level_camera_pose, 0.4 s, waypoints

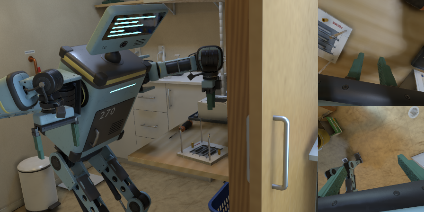R -333 370 973, 1 100 0, -70 0 -71, 110. L 199 394 1424, 0 100 0, 40 0 91, 31. Base. Camera 542, -2 26 97, 100 7 0
R417592493501600500430500429110 L550599606500600500540500591031 B500500500

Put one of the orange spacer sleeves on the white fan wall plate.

R417592493500600500430500429110 L566600638499600500509500600031
